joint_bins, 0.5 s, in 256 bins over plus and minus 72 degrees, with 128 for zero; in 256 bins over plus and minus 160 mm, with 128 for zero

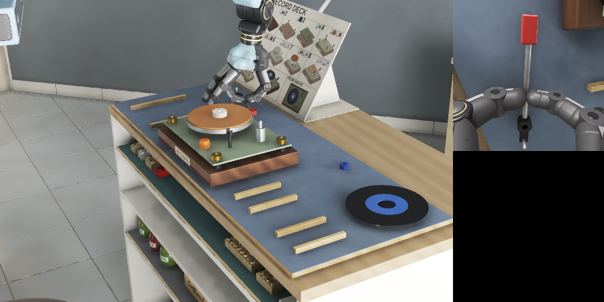R joints 5 78 37 78 -49 50 -136, 746 229 40, -15 -1 -99, -99 -6 15, 0, tips 0 -15 158, 30 107 170, 0 7 160, -30 104 171. Torso joints 755. Base. Camera 290 -1661 795, 19 89 -42, 97 -22 -4

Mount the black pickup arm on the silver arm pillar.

131 120 130 134 132 131 130 1 128 129 128 128 122 131 128 126 127 128 124 130 128 128 128 128
